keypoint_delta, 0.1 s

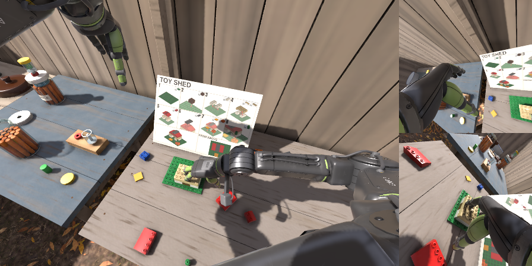R 11 597 273, 2 100 9, -96 -1 29, 96, tips 15 -12 123, 24 107 124, 6 107 125, -10 40 66, -21 39 60. L -188 222 398, 0 100 0, 26 0 -96, 96, tips 15 12 123, 21 -106 124, 4 -106 125, -13 -107 122, -28 -104 102. Base. Camera 654, 0 77 64, 100 0 0

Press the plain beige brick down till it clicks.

R502519516503490467518509461t500501500i501490503m502497502r500500500l500500500 L500501501499499500499499500 B500500500
